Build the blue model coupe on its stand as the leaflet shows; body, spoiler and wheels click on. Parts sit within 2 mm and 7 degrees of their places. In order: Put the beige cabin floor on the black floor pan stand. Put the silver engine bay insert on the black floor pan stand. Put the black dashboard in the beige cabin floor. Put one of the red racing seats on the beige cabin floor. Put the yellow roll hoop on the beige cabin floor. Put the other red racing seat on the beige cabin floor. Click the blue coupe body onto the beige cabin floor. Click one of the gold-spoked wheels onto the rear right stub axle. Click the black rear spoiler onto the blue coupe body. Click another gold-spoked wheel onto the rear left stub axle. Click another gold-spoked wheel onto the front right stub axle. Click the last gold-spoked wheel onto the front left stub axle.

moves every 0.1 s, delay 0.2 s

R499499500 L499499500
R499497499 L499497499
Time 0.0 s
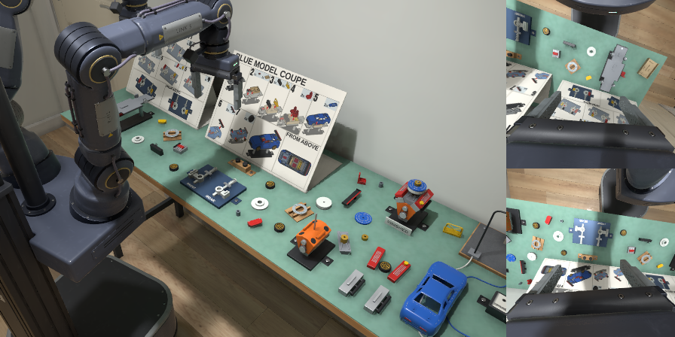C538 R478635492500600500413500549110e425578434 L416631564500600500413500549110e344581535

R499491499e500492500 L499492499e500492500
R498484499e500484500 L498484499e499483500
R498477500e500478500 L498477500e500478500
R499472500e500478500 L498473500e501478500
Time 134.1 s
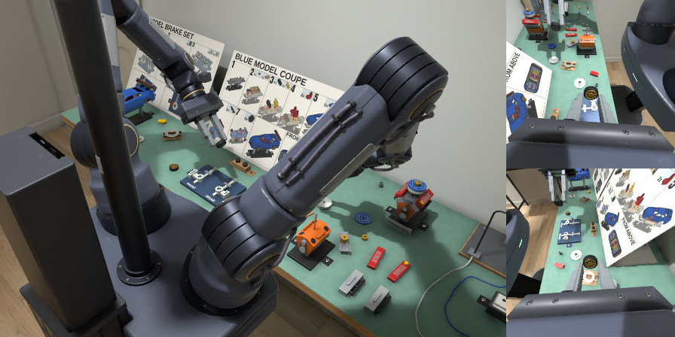C538 R538660458444565552568500574027e550563380 L478660483548567443423500436027e415558483

B500545500
B500551500
B501556501
B501561501
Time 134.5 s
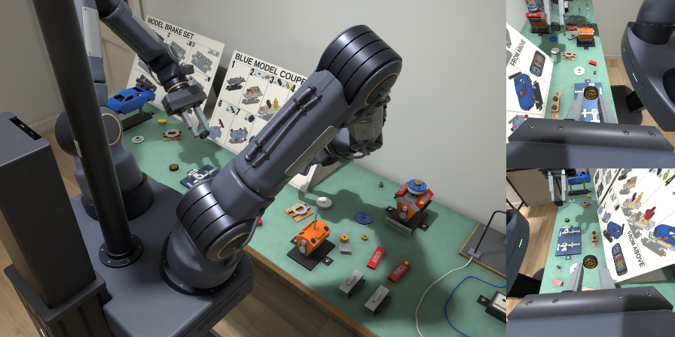C538 R525660470444565552568500574027e538563391 L465660494548567443423500436027e404558494

B500566500
B500568500
B500572500
B500572501
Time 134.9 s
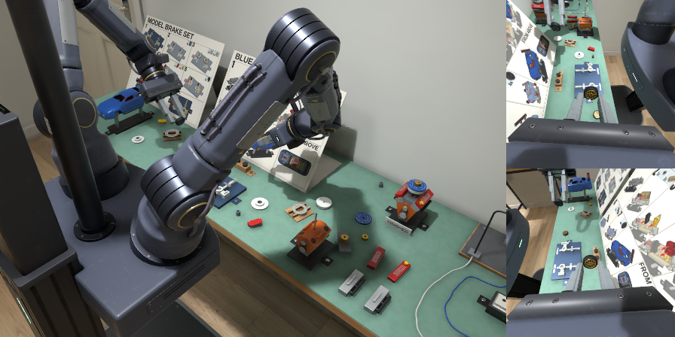C538 R506660488444565551568500574027e520563407 L445660512548567443423500436027e385558510

R501500499 B500575501
B501573500
L500499499 B501573500
B500574500
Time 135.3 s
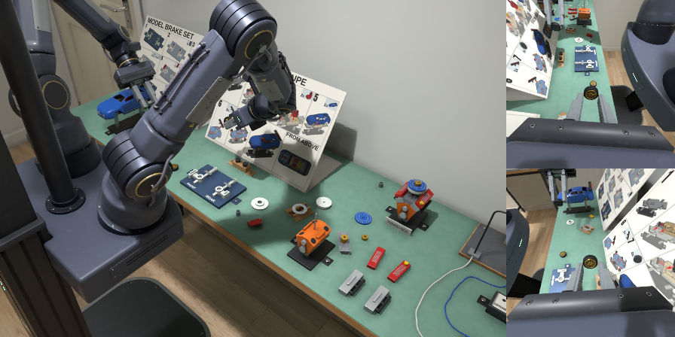C538 R482660509444565551567500574027e496563428 L421660533548567443424500435027e361558531

B500571501
B500568500
B500566500
B500559500
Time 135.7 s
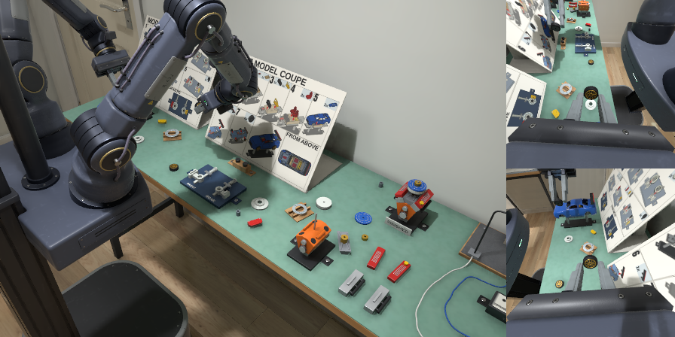C538 R459660529444565551567500574027e474563449 L399660553548567444424500435027e339558551

B501555501
B501551500
B500545500
B500539500
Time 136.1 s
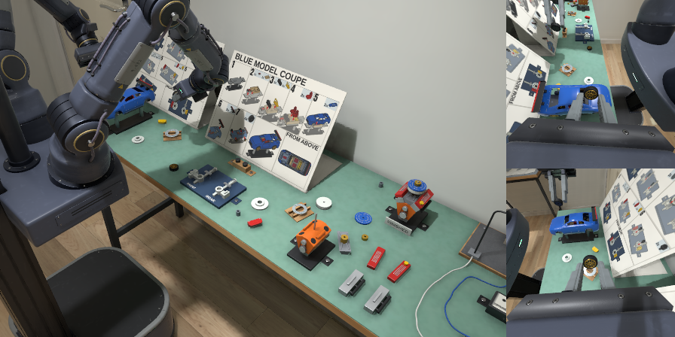C538 R441660546444565551567500574027e454563466 L380660570548567444424500435027e319558569

B500531501
B500524500
B500517500
B500510500
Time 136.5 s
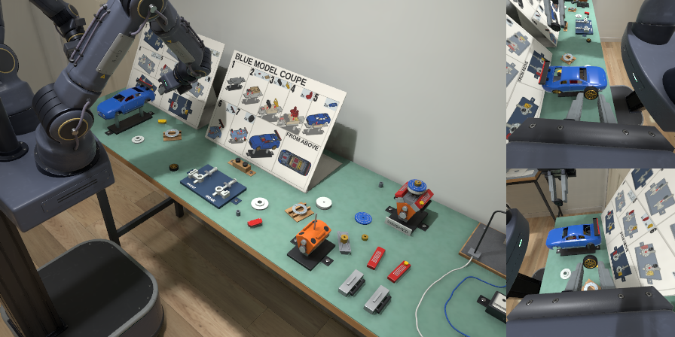C538 R429660556444565551567500574027e442563477 L369660580548567444424500435027e307558580

hold
hold
hold
hold
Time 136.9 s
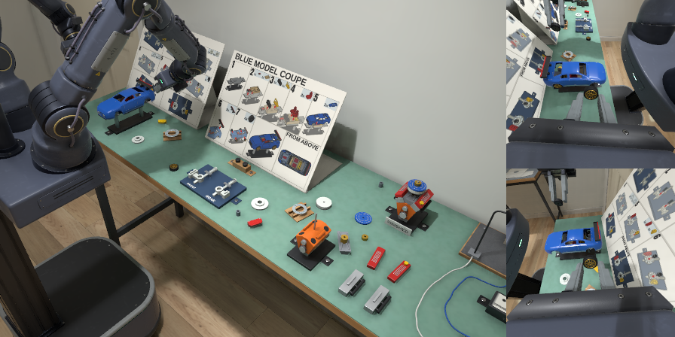C538 R427660559444565551567500574027e438563481 L366660582548567443424500435027e303558583

hold
R497508501503500503500 L499508497497499497500
R495517503506500507500 L498517494493497493500
R493526506509500511500 L498525492489496490500
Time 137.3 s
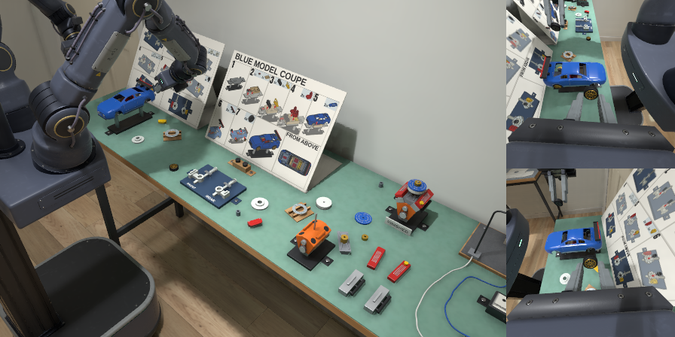C538 R427660558443564552567500574027e438563481 L366660582548567443424501435027e303558583

R492529507512500512500 L497528491488495488500
R491532506513500513500 L497531491487495487500
R491530507512500513500 L498530490488495487500
R486528511510500512500 L502529486488495488500
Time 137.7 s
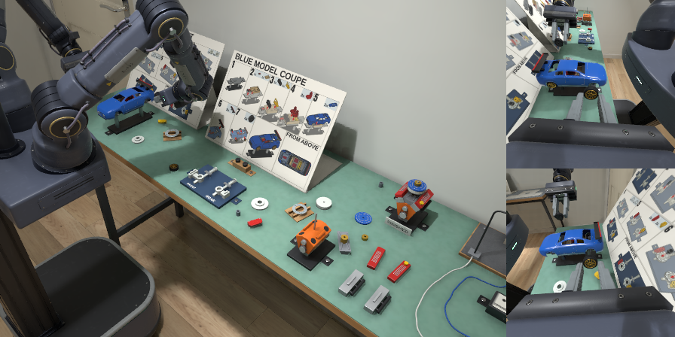C538 R424671561434547559567500574027e451576484 L365671579561549438428501431027e304569596

R482522515508500510500 L508524483490496490500
R481513515505500506500 L512514482494498494500
R484505513 L513505484498499498500
R491500507501500500500 L509500490
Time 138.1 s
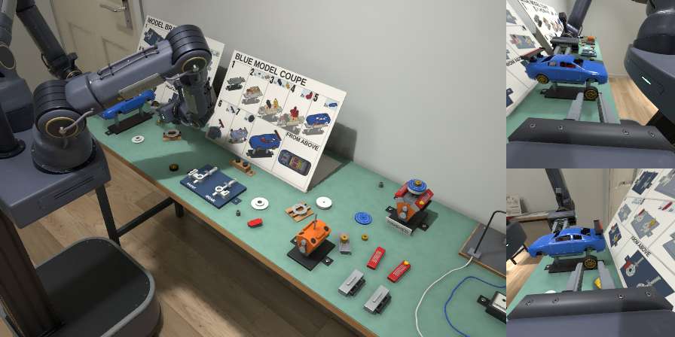C538 R418682567428527564567501574027e462598487 L367683573571528435433501426027e301590611

L503500496
L500500499500500500500
hold
hold
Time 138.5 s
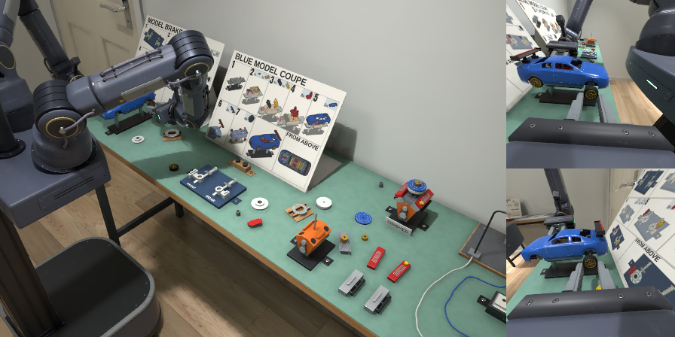C538 R415683569428526564567501574027e463602490 L371683570572527436433501426027e303594613

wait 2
R498499500 L500499499
R496499502 L502499497
R495499503 L504499496
R495500503 L504499495
R495500503 L504500495
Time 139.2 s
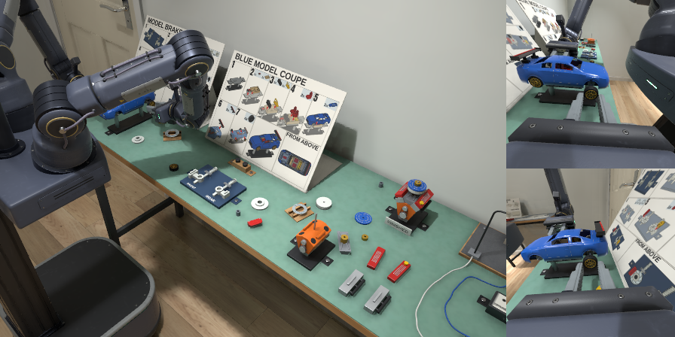C538 R414683570428526564567501575027e463602490 L371683570572527436433500426027e303594613

R495499503 L504500495
R495499503 L504499496
R495499503 L504499495
R495499504 L504500495
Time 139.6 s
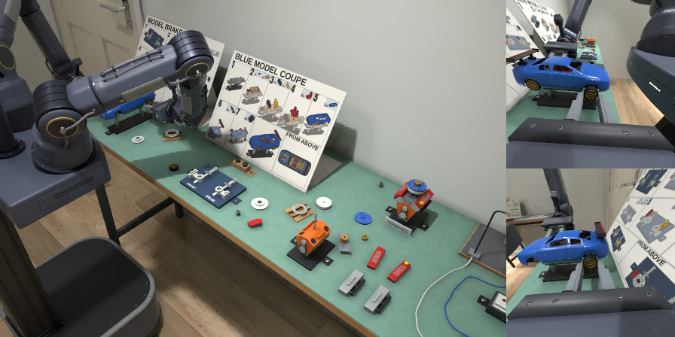C538 R412683571428526564567501574027e463603491 L373683568572527435433500426027e304595614

R495499503 L503500495
R496500502 L503499496
hold
R498499500
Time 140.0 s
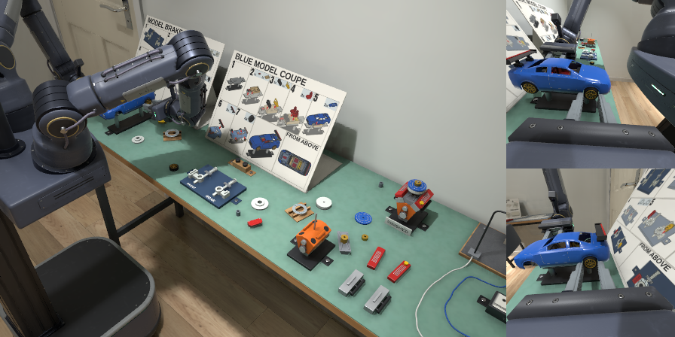C538 R410683573428526564567501575027e463603493 L375683566572527435433500426027e305595614

hold
hold
R499499499
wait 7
R499499499500500500510 L500499499500500500510
R500499499500500500506 L500499499500500500506
hold
hold
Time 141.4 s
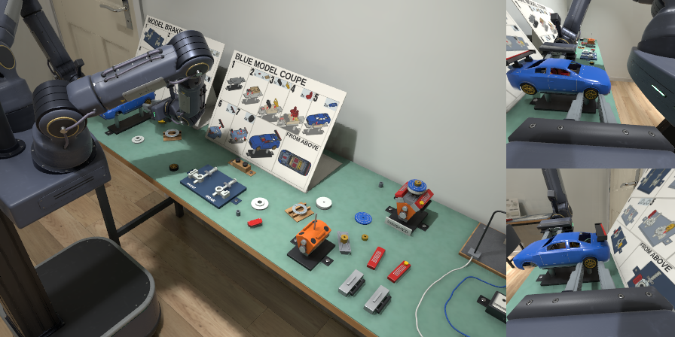C538 R410683573428526565567501574027e463603493 L375683566571527435433500426027e305595614

hold
R501500498 L499500501
R502501497 L497500502
R503501497 L495500503
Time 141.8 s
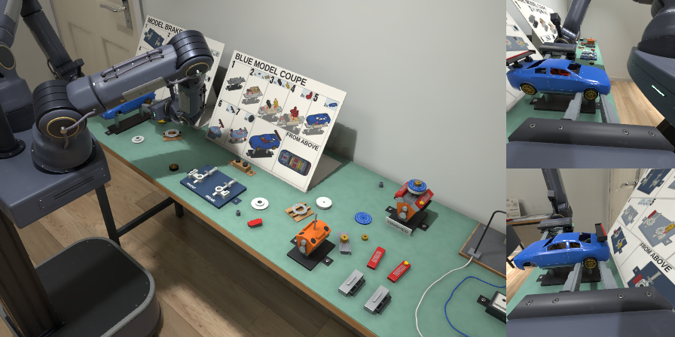C538 R410683573428526564567501574033e463603493 L375683566571527435433500426033e305595614

R502500497
hold
hold
R499499500500500500474 L499500500500500500474
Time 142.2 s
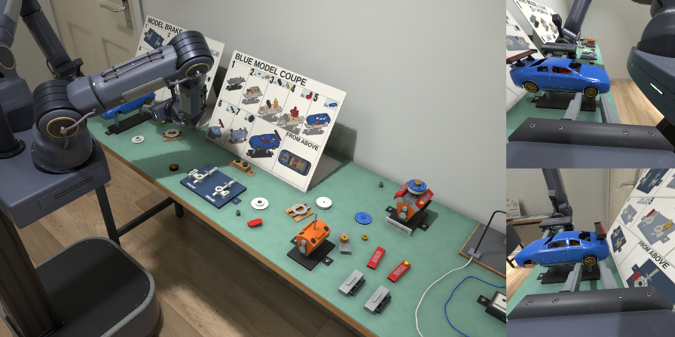C538 R411683572428526564567501574033e463603492 L374683567572527435433500426033e304595614

hold
L499499499
hold
hold
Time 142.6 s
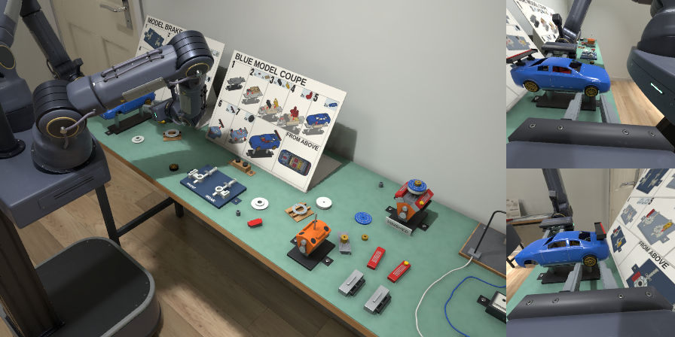C538 R411683572428526564567501574033e463603492 L374683567571527435433500426033e304595614

hold
hold
R498500500 L501500498
R496500502 L503500497
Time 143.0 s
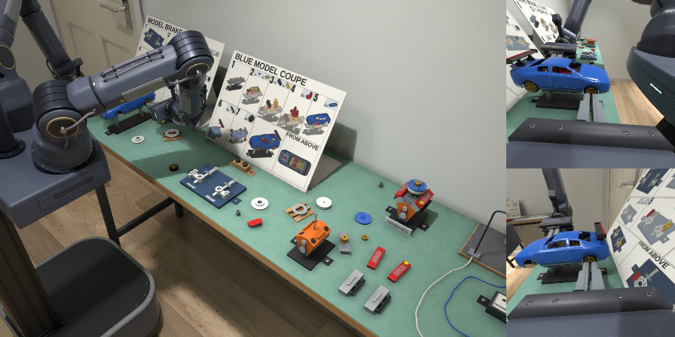C538 R411683572428526564567501574004e463603492 L374683567571527435433500426003e304595614

R495499503 L504499495
R495499503 L504499495
R494499503 L504499495
R492498505 L505499494
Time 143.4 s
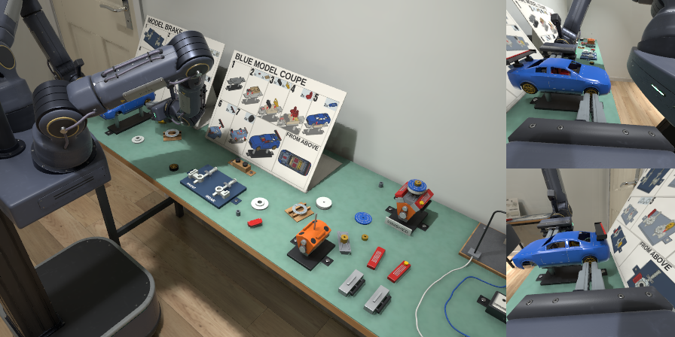C538 R411684573428526565567501574004e463603493 L375683566571527435433500426003e305595614

R492498505 L506499493
hold
R494498503 L504499495
R496498502 L502498496
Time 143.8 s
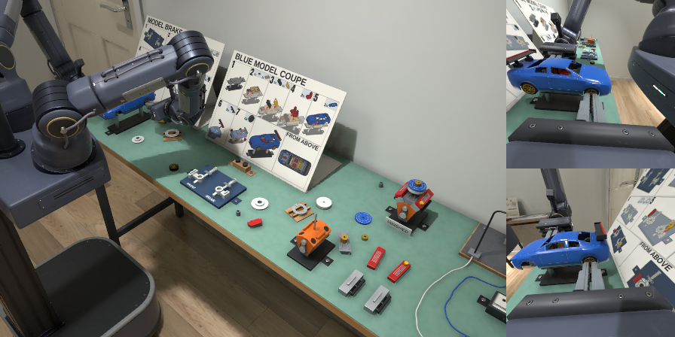C538 R410684574428526565567501574004e463603493 L375684566572527436433500426003e305595614

R497498500 L500498498
R499498498 L498499500
R500499498 L497499501
R501499498
hold
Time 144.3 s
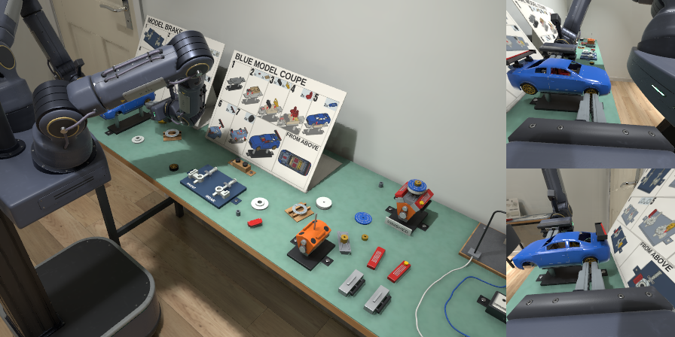C538 R410683573428526564567501574004e463603493 L375683566571527435433500426003e305595614

hold
hold
R509499490500500499535 L491499507
R518496482499501498500 L483496515501500501540
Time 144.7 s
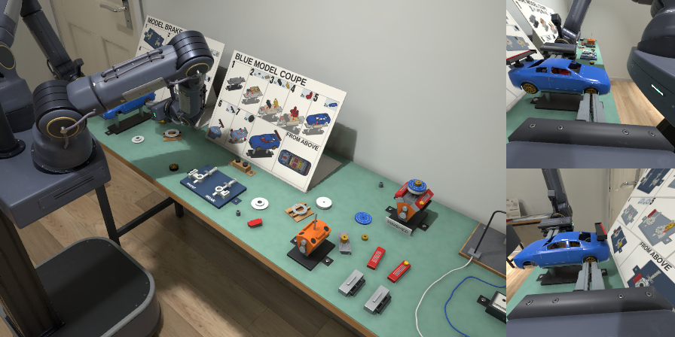C538 R411683573428526564567501574004e463603492 L375683567572527435433500426003e305595614

R517487481495502494500 L482482518504500505540
R510477485490502489500 L485468518508500509540
R506474487488503487500 L486463521511500511540
R505475487487503487500 L485467526511500512540
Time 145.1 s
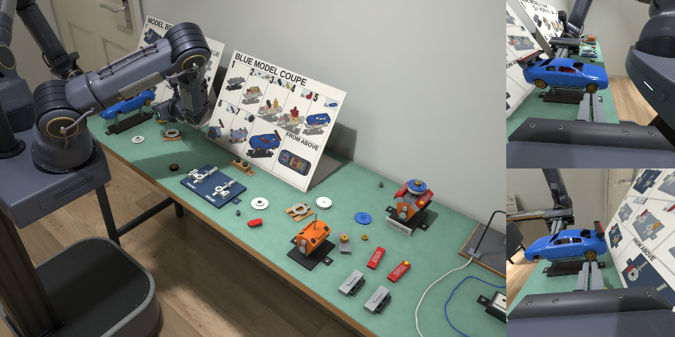C538 R416680567431533564568501573008e462597488 L369678573570532437433500426003e302588610

R507480483486503487500 L483474533511500513540
R508485480487503487500 L481480537511500513540
R509490475487503487500 L480484540511501512537
R510494471486503488500 L481488537509501510500
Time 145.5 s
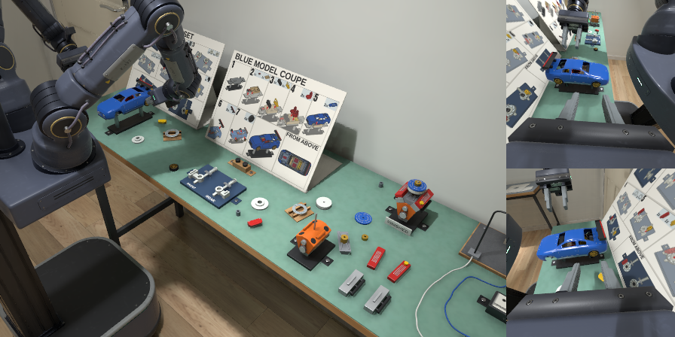C538 R419671562441555559571501570039e448574484 L363667583564552443433500426043e301566593

R511497469486503489500 L485492528507500508500
R512499466486503488500 L489494520505500506500
R512500465486503488500 L494497509503500503500
R513500465485503488500 L498499502
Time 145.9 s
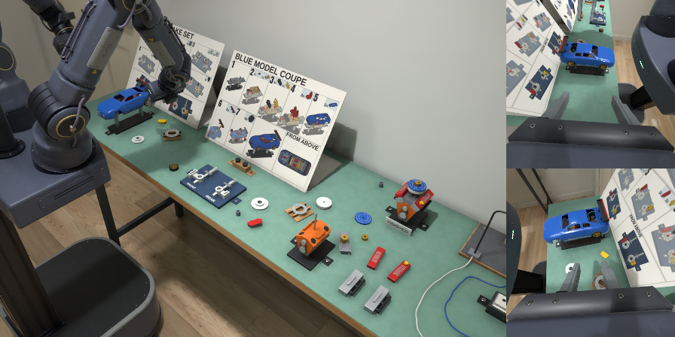C538 R424668549457577547575501566039e434560479 L355661599553569451433500426080e300560585

R513500465485503489500
R513499464485503489500
R513499464485503488500
R512500464485503488500
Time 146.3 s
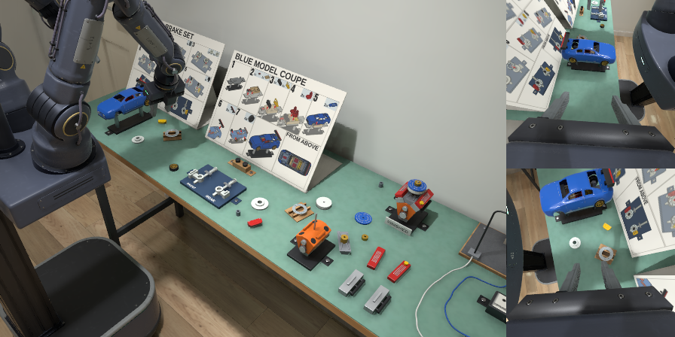C538 R430668534473591531579502562039e423553475 L354661601552571452433500426080e300559584

R512502465485503488500
R511505468485503489500
R510510471484503489500
R509515475484503489500
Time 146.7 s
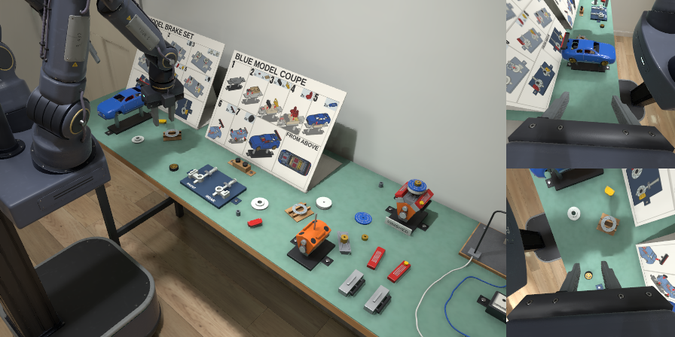C538 R435669520491599513582500558039e415549471 L354661601552571452433500426080e300559584

R508521479484503489500
R506527483485503490500
R506534485487503491500
R506537486490502493500
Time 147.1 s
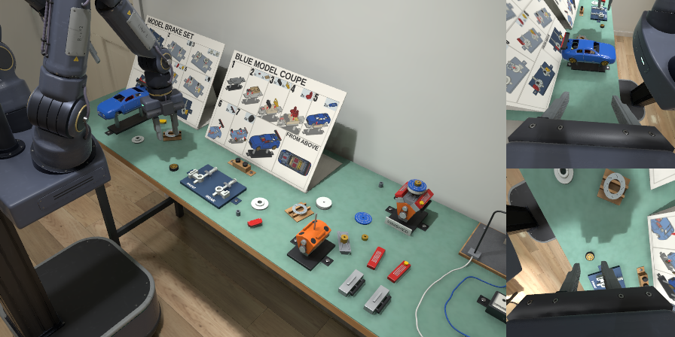C538 R439676510506599490584500554039e413549481 L354661601552571452433500426080e300559584

R504533489494501496500
R503524493
R502513495
hold
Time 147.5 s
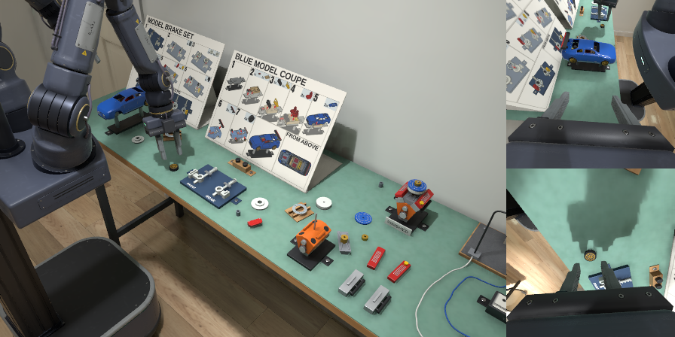C538 R441690505513596477586500551039e413558507 L354661601552571452433500426080e300559584

hold
hold
hold
R500505498
R501511497
